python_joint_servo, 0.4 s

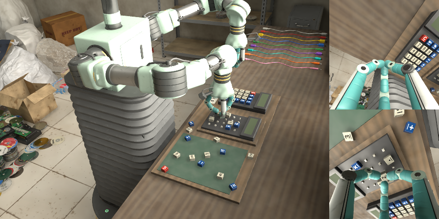R joints 99 11 -100 96 -111 97 113, 466 16 56, 0 0 -100, -51 86 0, 17, tips 0 -17 133, 13 7 132, -14 9 133. L joints 107 61 -97 116 -117 115 -12, 425 315 122, 0 0 -100, 88 -48 0, 0, tips 0 9 146, 7 -3 147, -6 -3 147. Torso joints 318. Base. Camera 769 -892 744, -43 70 -57, 88 47 -8
right.servo_j([1.733, 0.185, -1.751, 1.667, -1.940, 1.692, 1.981])
right.gripper.move(0.017)
right.move_thumb(0.000, -0.017, 0.133)
right.move_index(0.013, 0.007, 0.132)
right.move_middle(-0.014, 0.009, 0.133)
left.servo_j([1.869, 1.062, -1.695, 2.019, -2.049, 2.004, -0.207])
left.gripper.move(0.000)
left.move_thumb(0.000, 0.009, 0.146)
left.move_index(0.007, -0.003, 0.147)
left.move_middle(-0.006, -0.003, 0.147)
torso.move(0.318)
base.move(0.000, 0.000, 0.000)

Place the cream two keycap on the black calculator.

right.servo_j([1.723, 0.191, -1.752, 1.682, -1.953, 1.676, 1.986])
right.gripper.move(0.002)
right.move_thumb(0.000, -0.015, 0.132)
right.move_index(0.012, 0.007, 0.131)
right.move_middle(-0.010, 0.006, 0.130)
left.gripper.move(0.001)
left.move_thumb(0.000, 0.005, 0.145)
left.move_index(0.003, 0.000, 0.144)
left.move_middle(-0.001, 0.000, 0.144)
